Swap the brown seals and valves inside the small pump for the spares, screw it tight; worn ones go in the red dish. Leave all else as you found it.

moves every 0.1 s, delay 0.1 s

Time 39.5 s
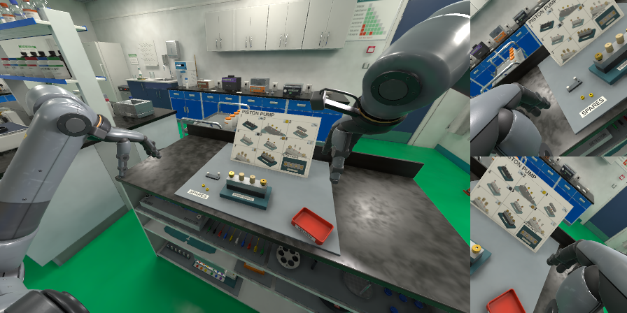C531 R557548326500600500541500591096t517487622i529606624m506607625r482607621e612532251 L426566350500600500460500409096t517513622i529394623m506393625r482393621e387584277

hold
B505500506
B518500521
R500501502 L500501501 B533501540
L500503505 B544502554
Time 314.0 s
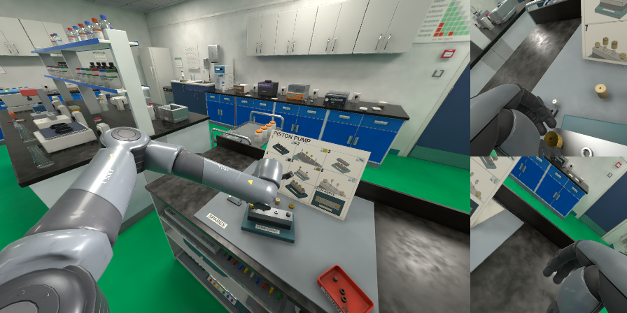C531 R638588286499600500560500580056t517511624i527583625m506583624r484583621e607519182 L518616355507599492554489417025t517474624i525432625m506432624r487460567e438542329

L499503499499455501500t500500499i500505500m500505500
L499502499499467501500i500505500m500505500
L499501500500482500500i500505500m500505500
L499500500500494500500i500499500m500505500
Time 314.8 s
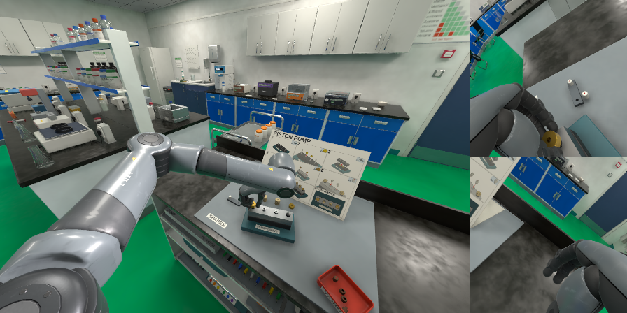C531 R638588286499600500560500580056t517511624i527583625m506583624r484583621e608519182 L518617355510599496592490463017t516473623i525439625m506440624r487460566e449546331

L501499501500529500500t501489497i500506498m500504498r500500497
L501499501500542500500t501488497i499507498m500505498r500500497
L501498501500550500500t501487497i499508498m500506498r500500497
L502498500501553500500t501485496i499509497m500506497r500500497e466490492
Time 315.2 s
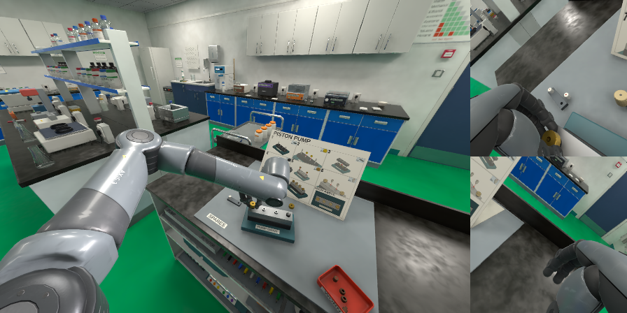C531 R638588286499600500560500580056t517511624i527583625m506583624r484583621e608519182 L518617355507599493571490430016t517472623i525439625m506441624r487460563e444544330

L502499500501553499500t502483495i499510497m500507497r500500497
L502498499500554500500
L502498499500554500500r500499498e466495487
L502499498500554500500t501484495
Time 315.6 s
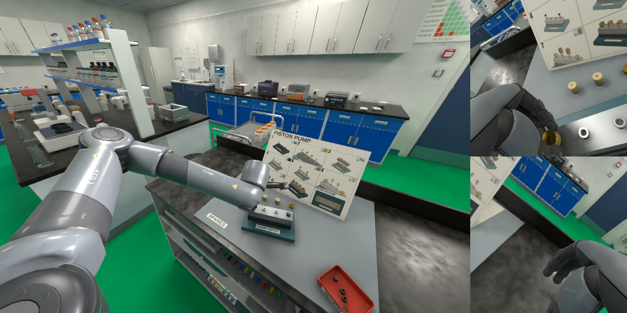C531 R638588286499600500560500580056t517511624i527583625m506583624r484583621e608519182 L519616354499599490498490401015t517471623i525439625m506441624r487460559e430541326

L501499498500553499500
L501498498500550499500r500499499e484491490
L501498498500547499500e495485494
L501498498500543499500
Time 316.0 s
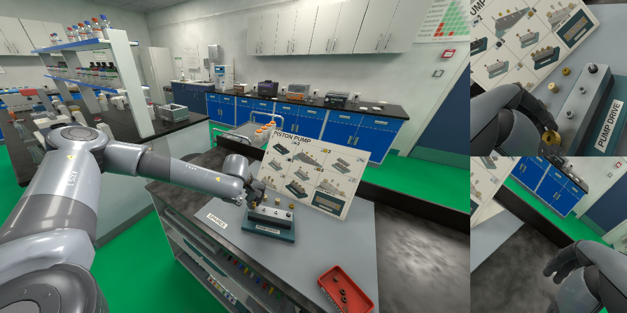C531 R638588286499600500560500580056t517511624i527583625m506583624r484583621e608519181 L519617353491599494422489438015t517471623i525439625m506441624r487458557e419539321

L500498499500539500500r500499499
L500498499501538500500
L500499499501541501500e508513507
L499499498500544501500e508530510
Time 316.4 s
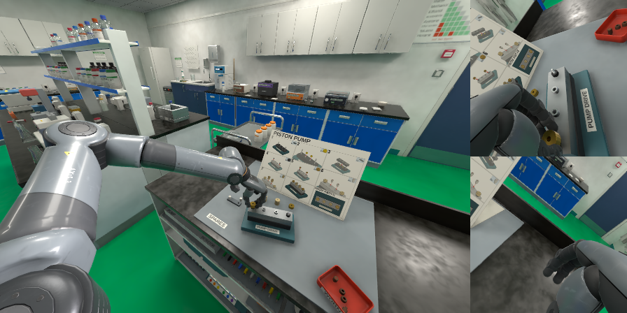C531 R638589286499600500560500580056t517511624i527583625m506583624r484583621e608519182 L519618353490599500401490494015t517471623i525439625m506441624r486457556e421536321

L498499498500547501500
L498500498500550501500
L497500498500553501500
L497500498500554501500
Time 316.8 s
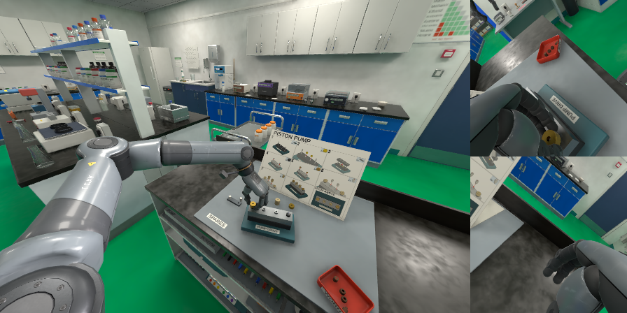C531 R638588286499600500560500580056t517511624i527583625m506583624r484583621e607519181 L519617353492599507422489561015t517471623i525439625m506441624r486457556e427547326

L497500499500554501500e537509510
L497500500500554501500
L497500500501550500500t500491498i500506498m500504498e534498506
L498499500501540500500t500499500i500501500m500501500
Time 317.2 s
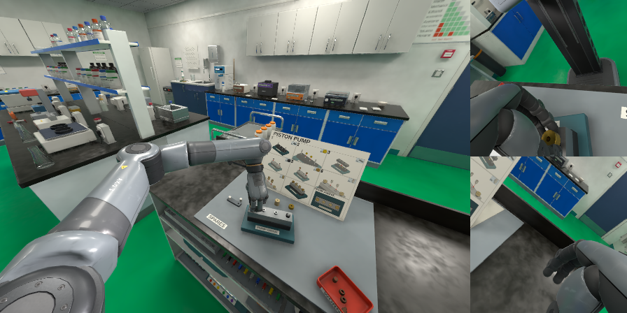C531 R638589286499600500560500580056t517511624i527583625m506583624r484583621e608519182 L518618354500599510491490599015t517471623i525439625m506441624r486457556e442553330

L498499500501527501500t500501500i500499500m500499500
Lt500501500i500498500m500498500
L499500501500503500500t500501500i500498500m500497500
Lt500502500i500497500m500497500
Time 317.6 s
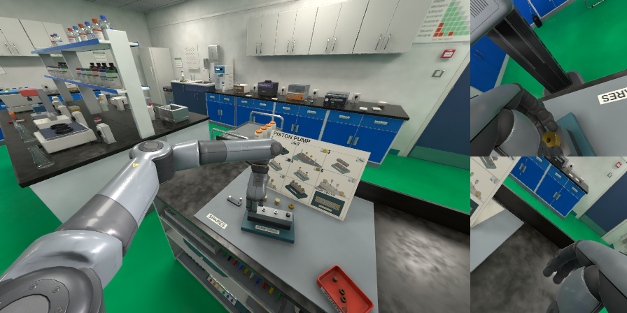C531 R638589286499600500560500580056t517511624i527583625m506583624r484583621e608519182 L518617354503599510524490597019t516474623i525438625m506439624r486457556e449552331

Lt500504500i501493500m500493500r500501503
L500500499500499500500t500503500m500492500r500502506
L500500499500488500500t501500500i500496500m500495500r500503507
L500500499500474500500t500499500m500499500r500501506e486497499
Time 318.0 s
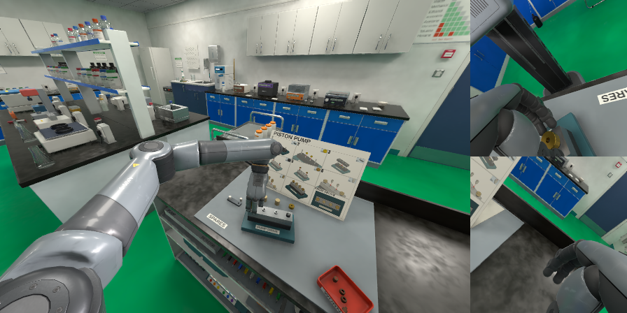C531 R638589286499600500560500580056t517511624i527583625m506583624r484583621e608519182 L518617354503599510521490597030t516477623i526431625m506431625r487459561e449552331

L500499500500461500500r500500504
L501497500500451500500t500499500e469493495
L502496500500447500500r500500502
L502496500500446499500r500500501e463489490
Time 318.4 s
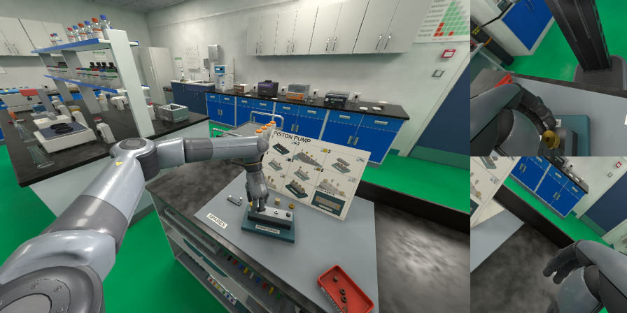C531 R638588286499600500560500580056t517511624i527583625m506583624r484583621e608519182 L518617354495599510460489591029t517476623i526431625m506431624r487460566e440549330

L502498500500446499500e465485488
L501499500499446499500
L502499501500450498500e473483486
L501499501500454499500e482480488
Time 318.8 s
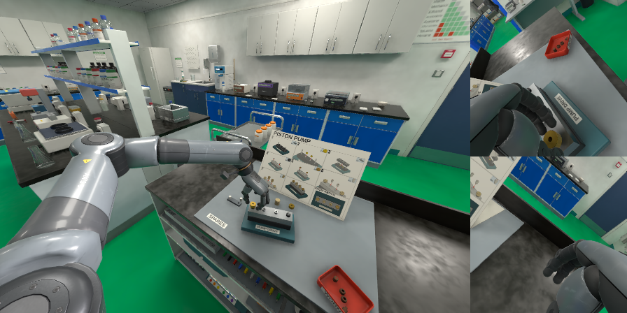C531 R638588286499600500560500580056t517511624i527583625m506583624r484583621e608519182 L519616353489599504407489534028t517475623i526431625m506431624r487460567e426544325

L501499501500457499500
L501499500500459499500
L501500499500461499500
L500500500500458500500e495509499
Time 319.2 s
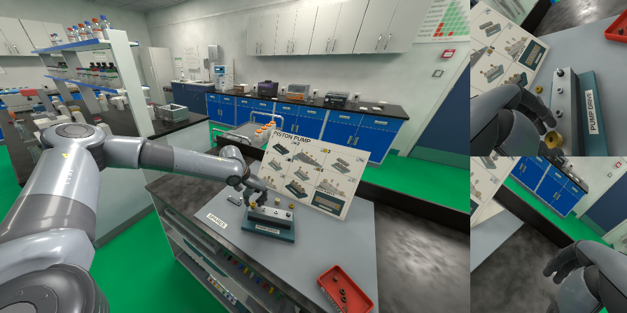C531 R638588286499600500560500580056t517511624i527583625m506583624r484583621e608519182 L519616353489599497405489471028t517475623i526431625m506431624r487460567e419537321

L500501501500456500500
L500500502500452500500
L500500502500449500500
L500500501500447500500
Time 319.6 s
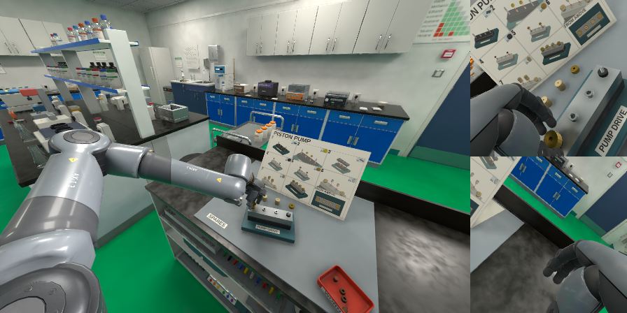C531 R638588286499600500560500580056t517511624i527583625m506583624r484583621e608519182 L519616354494599491446489417028t517475623i526431625m506431624r487460567e420541322

L499500501500446500500e528503513
L498501501500446500500
R500499500 L498502501500446500500
L498502500499446501500t500496500i499506499m500504500e537508511
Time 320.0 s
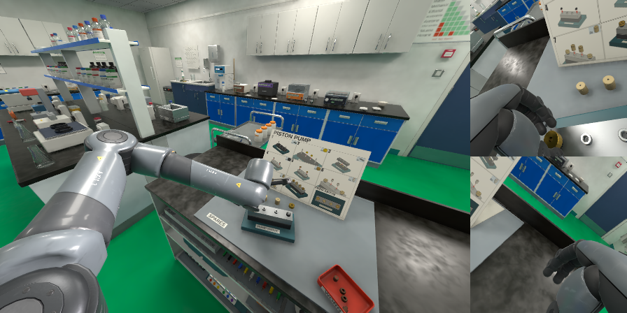C531 R638588286499600500560500580056t517511624i527583625m506583624r484583621e607519182 L519615355503599490523490403028t517475623i526431625m506431624r487460567e431543327

L498503499499446501500m500505500
L499503499499450501500t500496500i499506500m500505500e532508506
L499502499499459501500t500501500i500504500m500505500e525501503
L499501499499472501500i500504500m500505500e519493501
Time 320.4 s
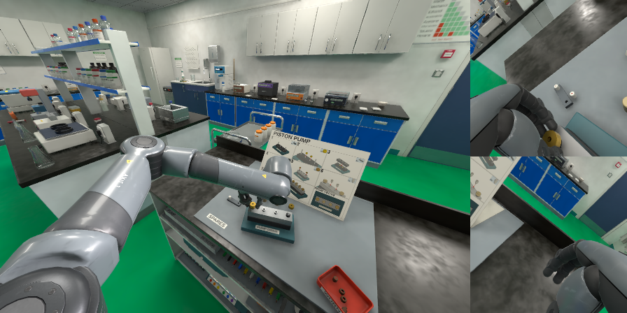C531 R638589286499600500560500580056t517511624i527583625m506583624r484583621e607519182 L518617355509599495584489447020t516473624i525437625m506436625r487460567e445548331

L499500499500486500500i500505500m500505500
Lt501497500i500501500m500501500
Lt501490498i500503499m500503498r500500498
Lt502483496i500506498m500506497r500500497
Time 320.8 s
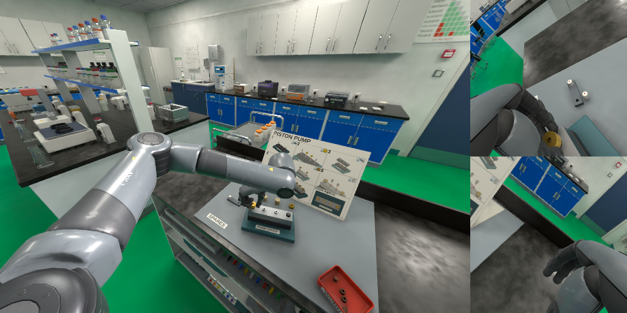C531 R638588286499600500560500580056t517511624i527583625m506583624r484583621e608519182 L518617355510599497592490463019t516474624i525440625m506439625r487460567e450546331

Lt501487497i500506498m500505498r500500497
L499500500499501500500t501487497i499507498m500506498r500500497
L500499501500512500500t501488497r500500497
L500499501500526500500r500500497e488492498
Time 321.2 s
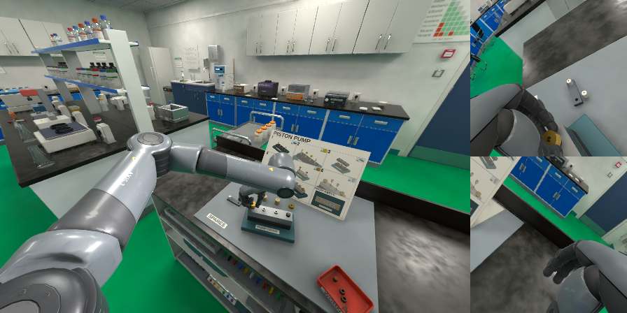C531 R638588286499600500560500580056t517511624i527583625m506583624r484583621e607519182 L518617355510599496591489461015t517472623i525440625m506440624r487460563e449546331

L501499501500539500500r500500497
L502499501501549500500
L502499500501553500500t501486496i499508497m500507497r500499497e466492493
L502499500500553500500t501484496i499509497m500508497
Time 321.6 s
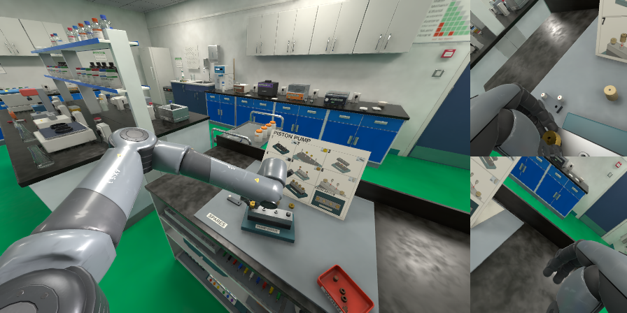C531 R638588286499600500560500580056t517511624i527583625m506583624r484583621e607519182 L519616355505599491550490414015t517472623i525440625m506440625r487460559e441543330

L502500499500553500500t501482494i499510496m500509496
L502499499500554499500m500508496r500499499e466495487
L502499498500554499500t502482495
L501499498500553499500r500499499
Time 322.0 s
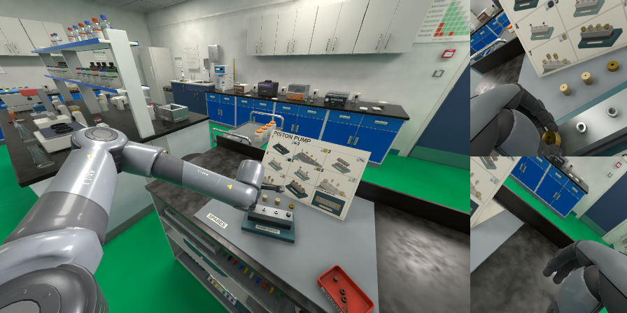C531 R638588286499600500560500580056t517511624i527583625m506583624r484583621e608519182 L519617354497599490472489405015t516471623i525440624m506440624r487458557e427541325

L501499498500551499500e484493490
L501499498500547500500e495486494
L501498498501543500500
L500499499501540499500
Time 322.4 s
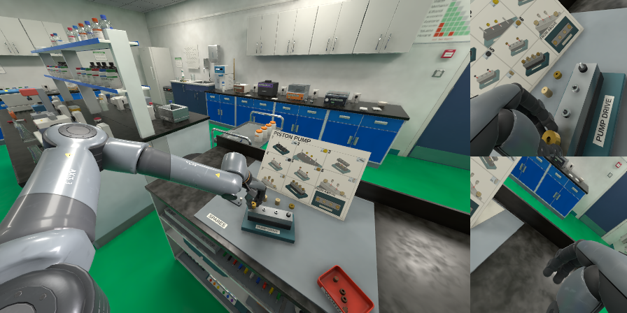C531 R638588286499600500560500580056t517511624i527583625m506583624r484583621e608519182 L519617353490599495415489449015t516471623i525440624m506440624r486458556e420537321

L500499499500539500500
L500499499500540501500e507509506
L499500499500543500500e509521509
L499500499500546500500
